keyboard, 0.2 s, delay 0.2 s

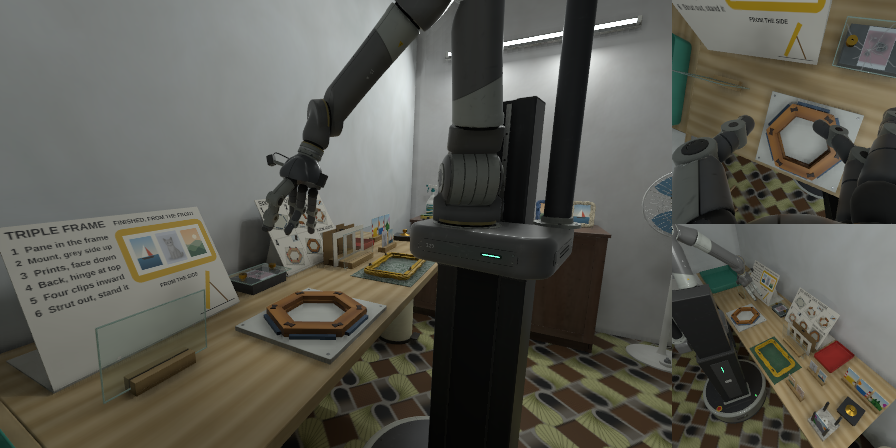R -134 122 752, -39 91 -12, 30 25 92, 80, tips 0 -53 176, 30 125 157, 0 51 178, -30 123 159. Base. Camera 361, 0 16 99, 100 0 0

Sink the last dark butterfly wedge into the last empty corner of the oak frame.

> d2 r3 w5 i6 e6 j1
